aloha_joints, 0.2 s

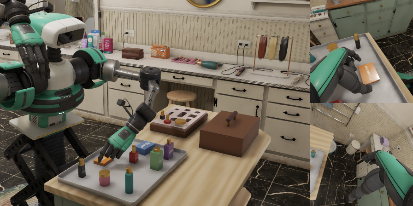R joints 134 62 -71 90 -98 111 -145, 464 -355 429, 0 0 -100, 98 -21 0, 96, tips 15 -12 123, 21 106 124, 4 106 125, -13 107 122, -28 104 102. L joints 94 26 -95 84 129 -59 -25, 434 -62 38, -49 -9 -87, -18 98 0, 52, tips 15 -1 124, 15 -92 125, 6 -44 74, -10 -40 66, -22 -39 59. Torso joints 211. Base. Camera 1370 -953 691, -59 74 -32, 78 63 1
[1.642, 0.458, -1.652, 1.475, 2.248, -1.037, -0.444, 0.54, 0.015, -0.001, 0.124, 0.015, -0.092, 0.125, 0.006, -0.044, 0.074, -0.010, -0.040, 0.066, -0.022, -0.039, 0.059, 2.345, 1.082, -1.244, 1.567, -1.705, 1.932, -2.531, 1.00, 0.015, -0.012, 0.123, 0.021, 0.106, 0.124, 0.004, 0.106, 0.125, -0.013, 0.107, 0.122, -0.028, 0.104, 0.102, 0.211, 0.000, 0.000, 0.000]

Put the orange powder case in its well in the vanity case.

[1.634, 0.458, -1.653, 1.470, 2.245, -1.034, -0.451, 0.54, 0.015, -0.001, 0.124, 0.015, -0.093, 0.125, 0.006, -0.044, 0.074, -0.010, -0.040, 0.066, -0.022, -0.039, 0.059, 2.345, 1.081, -1.244, 1.566, -1.705, 1.932, -2.531, 1.00, 0.015, -0.012, 0.123, 0.021, 0.106, 0.124, 0.004, 0.106, 0.125, -0.013, 0.107, 0.122, -0.028, 0.104, 0.102, 0.211, 0.000, 0.000, 0.000]
